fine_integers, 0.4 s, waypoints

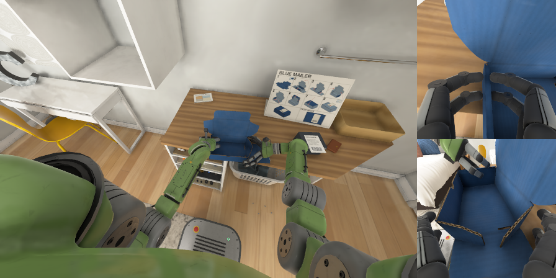R 567 -115 31, 0 91 -41, 100 -2 -3, 126, tips 19 -92 135, 18 92 135, -18 92 135, -18 -92 135. L 575 93 52, 75 -1 -66, 8 -99 11, 9, tips 19 12 129, 18 -13 130, -18 -14 130, -18 15 130. Base. Camera 103 -32 729, 57 17 -80, 24 -97 -3
56730,-11487,3063,-15409,-14833,-9592,12610,1852,-9206,13474,1842,9176,13458,-1842,9174,13501,-1842,-9188,13464,57527,9298,5179,27966,1744,12671,908,1870,1249,12927,1842,-1259,12981,-1842,-1366,13044,-1842,1477,13038,0,0,0

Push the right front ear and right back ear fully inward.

56784,-11539,2940,-15371,-14948,-9535,12567,1863,-9235,13432,1842,9118,13520,-1842,9196,13487,-1842,-9195,13455,57502,9352,4987,28090,1770,12592,1822,1870,1714,13066,1842,-1659,13081,-1842,-1666,13044,-1842,1623,13077,-22,-5,1
